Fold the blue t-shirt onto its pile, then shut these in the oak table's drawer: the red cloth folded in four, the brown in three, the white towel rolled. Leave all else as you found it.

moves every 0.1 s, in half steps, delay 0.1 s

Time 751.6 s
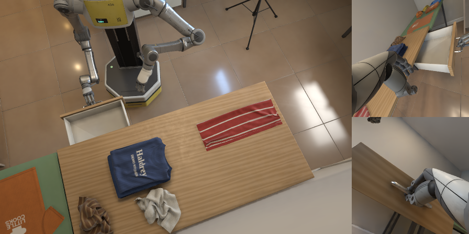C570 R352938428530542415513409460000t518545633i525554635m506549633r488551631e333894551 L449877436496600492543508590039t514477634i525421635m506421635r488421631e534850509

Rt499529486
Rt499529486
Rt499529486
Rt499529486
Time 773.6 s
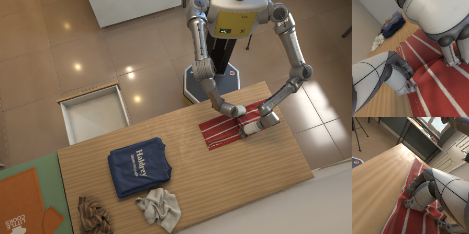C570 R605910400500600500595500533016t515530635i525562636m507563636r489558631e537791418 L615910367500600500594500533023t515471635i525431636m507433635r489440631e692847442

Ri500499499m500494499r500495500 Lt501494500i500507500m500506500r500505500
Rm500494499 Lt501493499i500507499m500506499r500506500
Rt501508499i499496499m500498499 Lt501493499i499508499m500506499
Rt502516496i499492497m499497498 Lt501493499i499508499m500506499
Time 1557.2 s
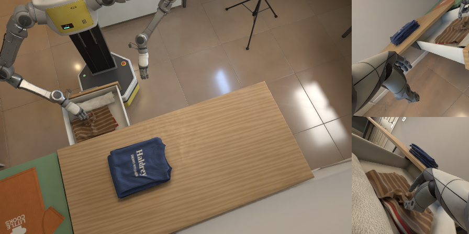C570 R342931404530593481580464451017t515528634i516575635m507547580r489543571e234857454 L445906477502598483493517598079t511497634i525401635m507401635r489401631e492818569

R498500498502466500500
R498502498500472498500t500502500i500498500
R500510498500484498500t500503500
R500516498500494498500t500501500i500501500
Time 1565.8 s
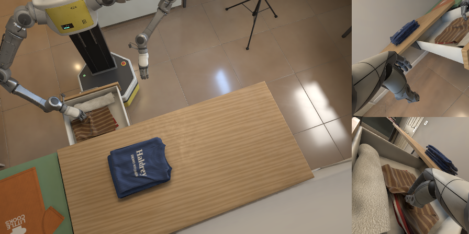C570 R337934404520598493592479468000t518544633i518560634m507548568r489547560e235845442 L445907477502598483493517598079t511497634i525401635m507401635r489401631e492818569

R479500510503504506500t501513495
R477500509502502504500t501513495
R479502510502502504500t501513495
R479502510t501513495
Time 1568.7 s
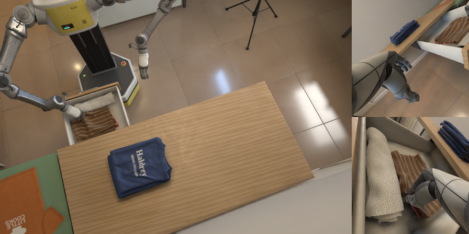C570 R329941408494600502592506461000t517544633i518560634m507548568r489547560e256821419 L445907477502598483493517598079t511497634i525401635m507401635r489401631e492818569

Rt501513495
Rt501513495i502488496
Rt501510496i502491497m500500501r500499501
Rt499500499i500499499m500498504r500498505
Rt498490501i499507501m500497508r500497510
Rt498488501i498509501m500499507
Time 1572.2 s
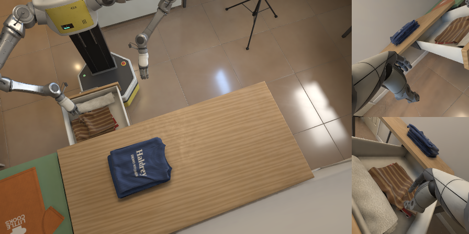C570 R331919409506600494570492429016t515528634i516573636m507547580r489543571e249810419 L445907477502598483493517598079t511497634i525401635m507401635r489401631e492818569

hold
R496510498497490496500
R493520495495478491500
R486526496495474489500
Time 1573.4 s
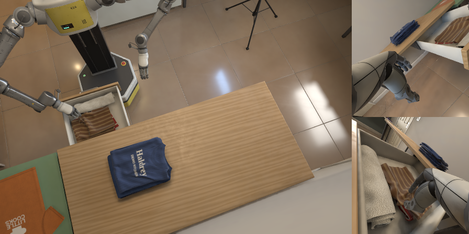C570 R328931407521597490588476459016t515528634i516573636m507547580r489543571e238824429 L445906478502598483493517598079t511497634i525401635m507401635r489401631e492818569

R493496495
hold
R496498503500498500500
R498498502
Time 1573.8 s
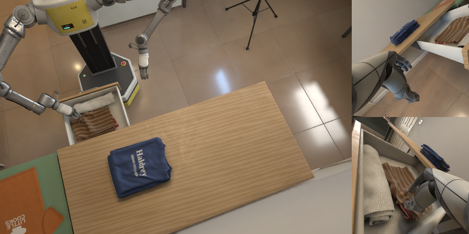C570 R327931406522597491589476462016t515528634i516573636m507547580r489543571e246817423 L445907477502598483493517598079t511497634i525401635m507401635r489401631e492818569

hold
R502500500500502500500
R502510504500506500500
R499520506500510500500
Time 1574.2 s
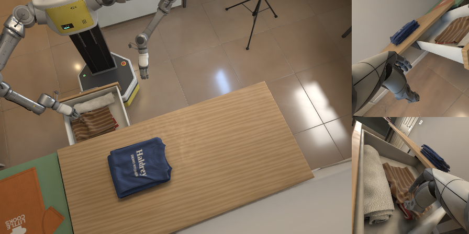C570 R327931406522597491589476462016t515528634i516573636m507547580r489543571e246817422 L445907477502598483493517598079t511497634i525401635m507401635r489401631e492818569

R499524506500512500500
R499524506498512500500
R499526506498512500500
R500524504500512500500
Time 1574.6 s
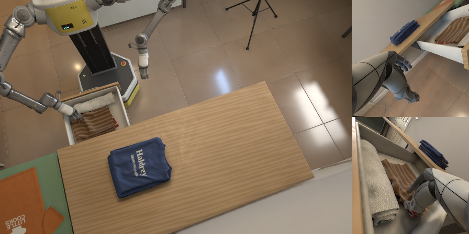C570 R327936407521597489586476455016t515528634i516573636m507547580r489543571e244824425 L445907477502598483493517598079t511497634i525401635m507401635r489401631e492818569

R500518502
R502510502498502498500
R504508502
R504508500t500502500i500498500
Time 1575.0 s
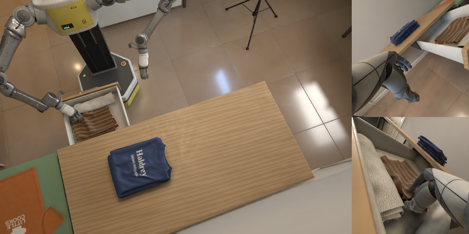C570 R327940407521597488583476451016t515528634i516573636m507547580r489543571e245829427 L445907477502598483493517598079t511497634i525401635m507401635r489401631e492818569

R500504500498500498500t501505500i500495500
Ri500495500
R498498502498500498500t501504500i500494500
R500498504498500498500t500503500i500494500
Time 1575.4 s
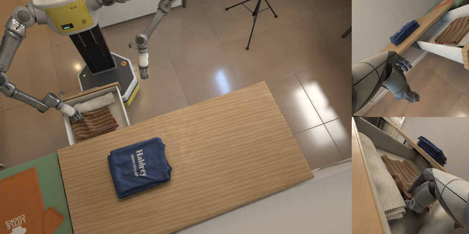C570 R328942407522597487583474451009t516532634i517569636m507547580r489543571e245830427 L445907477502598483493517598079t511497634i525401635m507401635r489401631e492818569

R500500504498500498500t500503500i500494500
R498500502498500498500t501503501i501494500
R498500502498500498500t501503501i501494500
R498500504498500498500t501504500i501493500
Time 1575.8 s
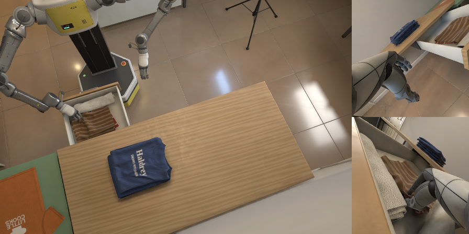C570 R328942407524596486583472451004t516535634i517563636m507547580r489543571e245831428 L445907477502598483493517598079t511497634i525401635m507401635r489401631e492818569

R498500504498500496500t501506499i501493499
Rt501507499i501492498
Ri501493498
Rt501505500
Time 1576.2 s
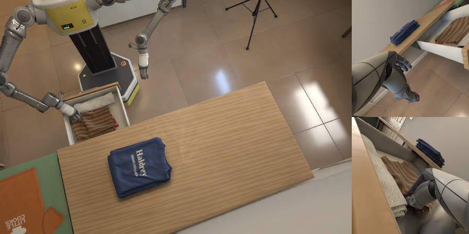C570 R327942407526595485582470451000t517540635i518557636m507547580r489543571e244832428 L445907477502598483493517598079t511497634i525401635m507401635r489401631e492818569

Rt501505500i500499500
Rt501506500
Rt501507499
Rt501508499
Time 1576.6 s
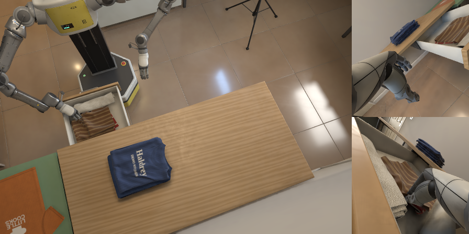C570 R327942407526595485582470451000t517542636i517559637m507547580r489543571e244832428 L445907477502598483493517598079t511497634i525401635m507401635r489401631e492818569

Rt501508497i501490497
Rt502513495i503484495m500500497r500500497
Rt502518493i504479492
Rt502519493m500500496r500500497
Rt502519494m500500497r500500497
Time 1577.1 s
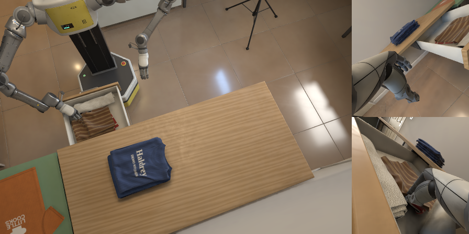C570 R327942407526595485582470451000t517543635i520557636m507547577r489543568e244832428 L445907477502598483493517598079t511497634i525401635m507401635r489401631e492818569

Rt502519494m500500497r500500497
R496496502500504502500t502518494m500500497r500500497
R494494501503510506500t502518494m500500497r500501497
R492492499505512509500t502518493m500500497r500501497
R490494499507510509500t502518493m500500497r500501497
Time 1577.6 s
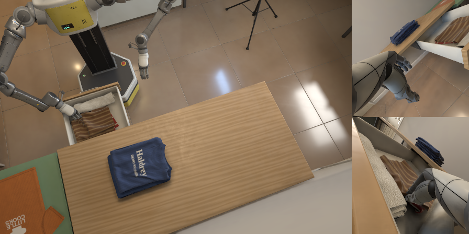C570 R327942407523596485581473448000t517544635i521558637m507547573r489544564e243832429 L445907477502598483493517598079t511497634i525401635m507401635r489401631e492818569

R492494499507510509500t502518493m500500497
R492492499505512509500t502518494m500500497r500501498
R490492499505512509500t502518494m500501498
R490494501505512507500t502518494m500501498r500502499
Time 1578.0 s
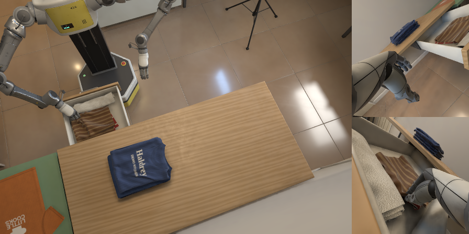C570 R325940407515598489578481440000t517544635i521558637m507547569r489545561e243829428 L445907477502598483493517598079t511497634i525401635m507401635r489401631e492818569

R492494499503508504500t502518493
Rt502518493
Rt502518493
R500500502t502518494
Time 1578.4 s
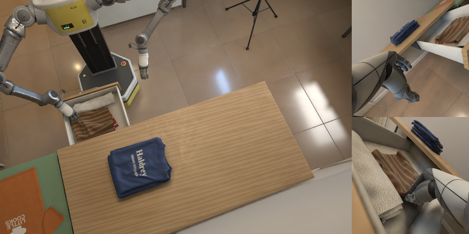C570 R323940406511599491575486435000t517544635i521558637m507548567r489547560e243827427 L445907477502598483493517598079t511497634i525401635m507401635r489401631e492818569

Rt502518494
Rt502518494
Rt502518494
R500498500500500502500t502518493
R500500500502500502500t502518493
R502504498503500504500t502518493
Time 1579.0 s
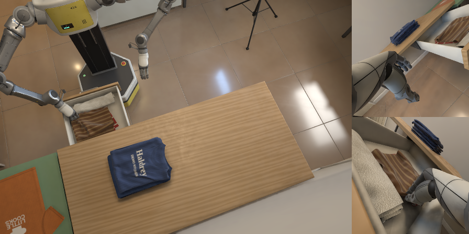C570 R323940406510599492575487435000t517544635i521558637m507548567r489547560e244826426 L445907477502598483493517598079t511497634i525401635m507401635r489401631e492818569

R502504498503500504500t502518494
R502504498503500504500t502518494
R500506498503500504500t502518494
R500504498503500504500t502517494i500482493m500500501
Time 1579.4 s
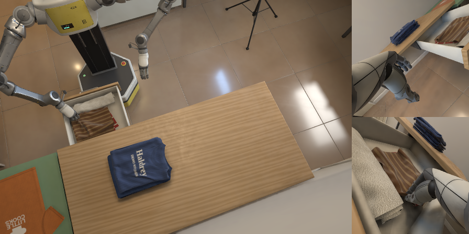C570 R324941406507600494576491435000t517544635i521558637m507548567r489547560e246826425 L445907477502598483493517598079t511497634i525401635m507401635r489401631e492818569

Rt501508496i499490496m500499504r500498503
R498498502502500502500t499495499i497504499m500500507r500497507
Rt498489499i496512499m500499511r500499508
Rt498488499i497513499m500499508r500499506
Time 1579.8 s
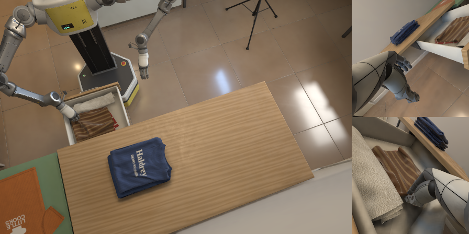C570 R324942406505600496576494435000t517541634i518559636m507548573r489544565e248825424 L445907477502598483493517598079t511497634i525401635m507401635r489401631e492818569

R498500502500500502500t499490499i498511499r500499505
R498500502502500502500t499496500i499504500m500500502
Ri500500501
Rt500501501i500499501
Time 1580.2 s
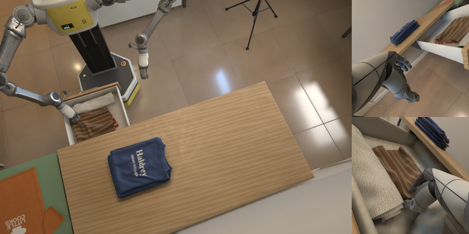C570 R323942406504600497576495435012t515530634i516571635m507547580r489543571e248825423 L445907477502598483493517598079t511497634i525401635m507401635r489401631e492818569

R498498502502500502500t500501500
R498496502t500499500i500501500
R498488504
R497482506500502500500
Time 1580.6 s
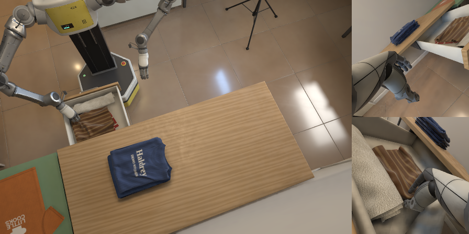C570 R323941406503600498576496435012t515531634i516571636m507547580r489543571e249824423 L445907477502598483493517598079t511497634i525401635m507401635r489401631e492818569

R497480506500504500500
R498480504500504500500e503480492
R498480504500504500500e503480492
R499476506498504500500t500499500i500502500
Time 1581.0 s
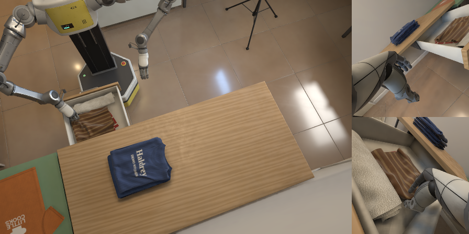C570 R323937407503600498574497433013t515530634i516571636m507547580r489543571e248820422 L445907477502598483493517598079t511497634i525401635m507401635r489401631e492818569

R503466508498510500500t500498500e494484499
R507458511500518500500e492486501
R507454511498520498500e494482499
R509454513498520498500e492486501
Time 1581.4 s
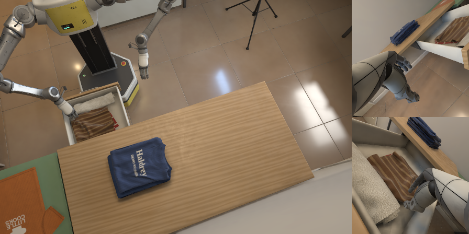C570 R324930408503600497567496426016t515528634i516573636m507547580r489543571e247816422 L445907477502598483493517598079t511497634i525401635m507401635r489401631e492818569

R509454513498520500500e490490503
R508456515498518500500t500499500i500501500
R510458515498516500500t500498500i500503500
R512462516498516500500
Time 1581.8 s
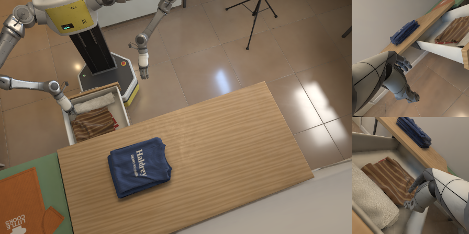C570 R326920411503600495556494417016t515527634i517573636m507547580r489543571e245813422 L445907477502598483493517598079t511497634i525401635m507401635r489401631e492818569

R514462516496516498500
R514462516496514498500
R514462518498514500500e519494490
R512466516498514500500e517494490
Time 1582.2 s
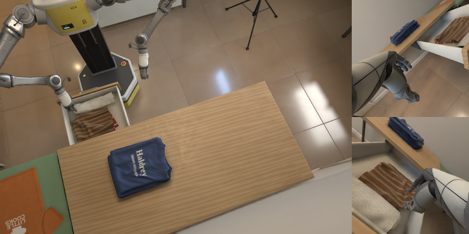C570 R329911414504600493545492411019t515526634i517576636m507547580r489543571e246812421 L445907477502598483493517598079t511497634i525401635m507401635r489401631e492818569

R507482509e511496493
hold
hold
hold
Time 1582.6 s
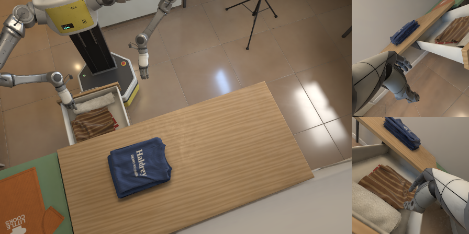C570 R330908416504600492541491409019t515526634i517576636m507547580r489543571e248811420 L445907477502598483493517598079t511497634i525401635m507401635r489401631e492818569

R498498502t500498500i500503500m499500501
Rt498489502i501513502m499500515r500499508
Rt496476501i504524501m498517539r499503530
Rt495470499i504529499m499551551r498534555
Rt496475497i506523498m500563538r498564551
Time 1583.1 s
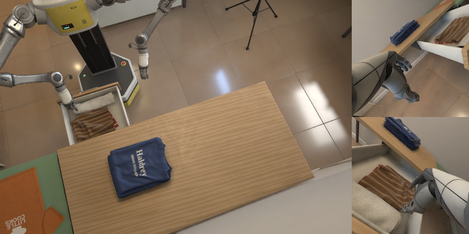C570 R330908416504600492541491409047t512510636i519594638m505553609r489542591e248811420 L445907477502598483493517598079t511497634i525401635m507401635r489401631e492818569

Rt498485497i505514497r500560528
Ri504505499m501522501r502540504
Rm501507499r501516498
Rt500502501m501500500r501502499
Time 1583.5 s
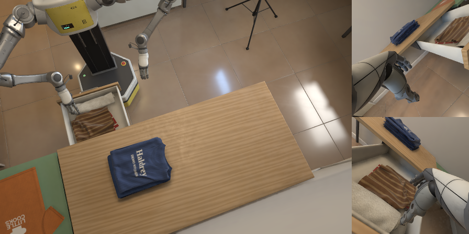C570 R330908416504600492541491409104t509490633i525610636m506611635r489608632e248811420 L445907477502598483493517598079t511497634i525401635m507401635r489401631e492818569

R502494520494502497500t501507501i500497500m500495500r500494500
R504488547487504494500t502510501i500493500m500491500r500489500
R507486563481506494500t502510500i500490500m500489500r500495500e513558506
R506486567481506492500i500496500m500495500r500495500e519562506
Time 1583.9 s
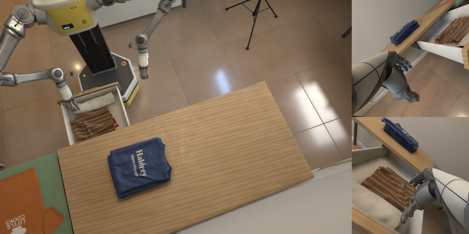C570 R331906422506599486539484409092t510497634i525606635m506605635r489603631e248815421 L445907477502598483493517598079t511497634i525401635m507401635r489401631e492818569

R508488567483506492500i500495500m500496500
R508488565481506494500i500499500m500499500e513588524
R508488565481506494500t499500500i500493500m500496500e501606544
R506488567481506492500t500502500i500499500m500498500r500499500e495610558
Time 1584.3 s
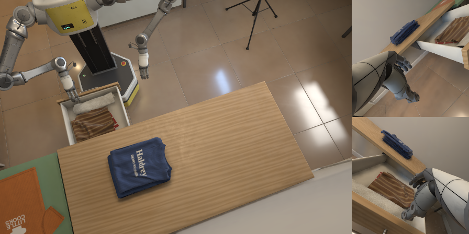C570 R334903437511595470533468411081t511502634i525600635m506599635r489600631e252837427 L445907477502598483493517598079t511497634i525401635m507401635r489401631e492818569

R505498561481504492500t501505500i500496500m500495500r500495500e499600560
R504512551481502494500t501508500i500495500m500493500r500492500e499586560
R503520547479500493500t502510500i500491500m500490500r500490500e499576560
R501522546479500493500t502510500i500489500m500490500r500490500e497570562
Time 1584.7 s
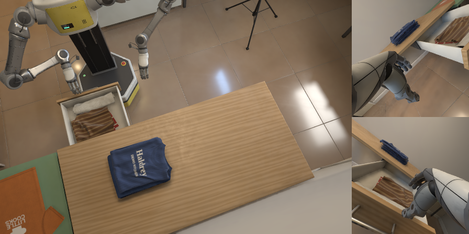C570 R335903447514590458530456415070t512508634i525595635m506593635r489594631e251852437 L445907478502598483493517598079t511497634i525401635m507401635r489401631e492818569

R503520547479500491500t501504500i500495500m500495500r500495500e497564562
R503520547481500492500t500503500i500495500m500497500r500496500e496556564
R501522546481500494500t500501500i500499500e494552566
R503522545481500494500t500499500r500499500e496548566
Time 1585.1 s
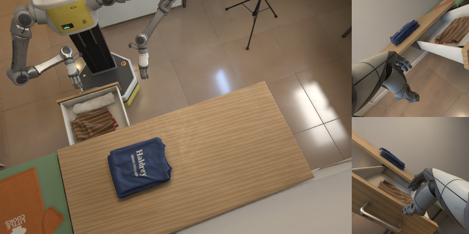C570 R336907456519581445527442423055t513515634i525586636m506586635r489586631e251866451 L445907477502598483493517598079t511497634i525401635m507401635r489401631e492818569

R503520545481500492500t500502500i500499500m500499500e496542564
R501520544479500491500t500504500i500497500m500498500r500497500e496536564
R502526534481498492500t500501500i500499500m500499500r500498500e495530560
R501538522483498494500t500502500i500497500m500497500r500496500e494524554
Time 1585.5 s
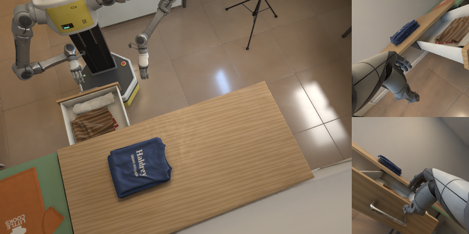C570 R337912465523570433523429433050t513517634i525584636m506584635r489584631e250876465 L445907477502598483493517598079t511497634i525401635m507401635r489401631e492818569

R500542514483500494500t501504500i500495500m500495500r500495500e496522550
R501542512481500492500m500495500e500522550
R501544512483500492500t501504500i500496500m500496500e502520551
R501544510483498494500t500501500i500499500m500499500r500498500e506520549
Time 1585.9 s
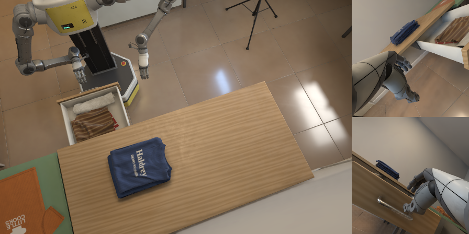C570 R338921468527559424519419445042t514521634i525579636m506579635r489579631e250882477 L445907477502598483493517598079t511497634i525401635m507401635r489401631e492818569

R499536506486498496500t500505499i500496499m500498499r500498500e505514539
R500528498492500497500t500501500i500498500m500498500e505510525
R501522492494500497500t501503500i500498500m500498500e506508517
R501520490496500498500t500503500i500498500e506506515
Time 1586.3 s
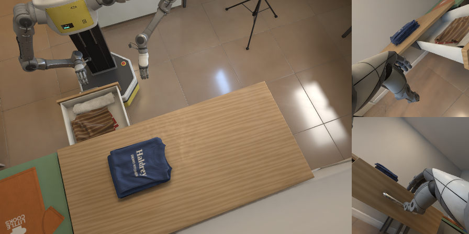C570 R338928468529550418517413453037t514524634i525576635m506577635r489577631e251886487 L445907477502598483493517598079t511497634i525401635m507401635r489401631e492818569

R501520492496500498500t500499500i501500500e506506515
R501520492494500497500t500499500i501500500e508506517
R498514496t500504500i500498500m500498500e505504511
Rt500501500i499500500m500499500e502502504
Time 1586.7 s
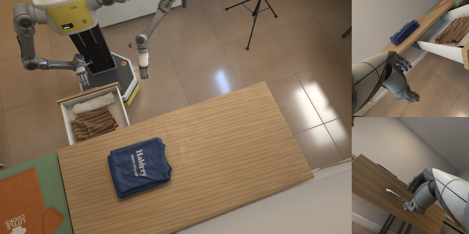C570 R339932466529546416515411456036t514524634i526576635m506576635r489577631e253887489 L445907477502598483493517598079t511497634i525401635m507401635r489401631e492818569

Rt500503500i499498500m500499500
Rt500499500i500501500m500501500
hold
R503504492
R506508483
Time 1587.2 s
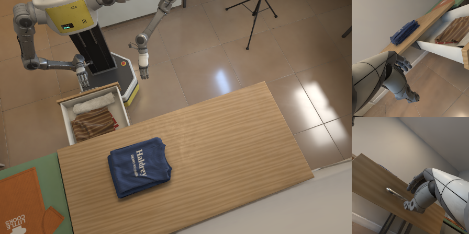C570 R339933466529547416515411456033t515526634i525575635m506576635r489577631e253887490 L445907477502598483493517598079t511497634i525401635m507401635r489401631e492818569

R507510477
R505510476
R507510477
R507510477
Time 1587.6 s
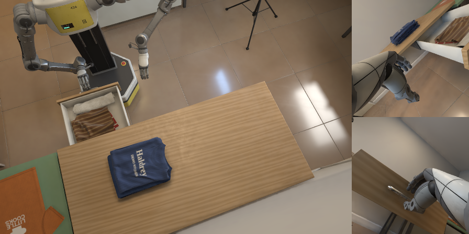C570 R341935461529546416515411456033t515526634i525575635m506576635r489577631e255887488 L445907477502598483493517598079t511497634i525401635m507401635r489401631e492818569

R504508484
R501502494
hold
Rt500501500i500498500m500498500r500497500
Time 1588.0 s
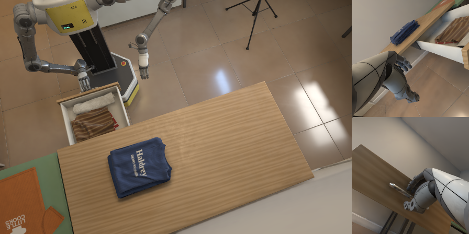C570 R342937457530547417515411456033t515526634i525575635m506576635r489577631e256887487 L445907477502598483493517598079t511497634i525401635m507401635r489401631e492818569

Rt501504500i500496500m500495500r500495500
Ri500496500r500495500
Ri500496500m500495500r500495500
Rt500503500i500496500m500495500r500495500
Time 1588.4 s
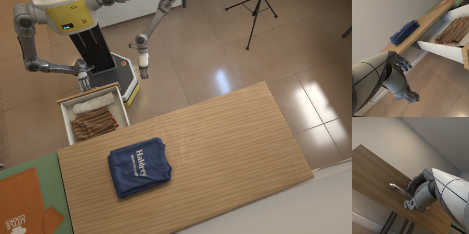C570 R342937457529547417515412456026t515529634i525572635m506571635r489572631e256887487 L445907477502598483493517598079t511497634i525401635m507401635r489401631e492818569

Ri500496500m500495500r500495500
Rt500503500i500495500m500495500r500495500
Rt500503500i500495500m500495500r500495500
Rt500503500i500495500m500495500r500495500
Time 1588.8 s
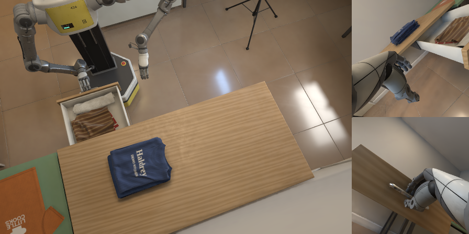C570 R342937457529547417515412456018t516532634i525566635m506565635r489566632e256887487 L445907477502598483493517598079t511497634i525401635m507401635r489401631e492818569

Rt500503500i500495500m500495500r500495500
Rt500503500i500495500m500495500r500494500
Rt501503500i500495500m500495500r500494500
Rt501504501i500495500m500495500r500497500
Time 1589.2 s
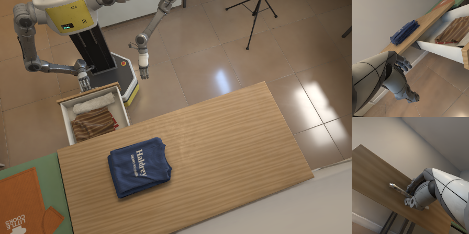C570 R342937457529547417515412456008t516535634i525560636m506559635r489560632e256887487 L445907477502598483493517598079t511497634i525401635m507401635r489401631e492818569

Rt500501500i500497500m500499500
Rt501511496i499494497m500497498r500496498
Rt502521491i497490494m500495496r500494498
Rt503527488i497487493m500493495r500494497
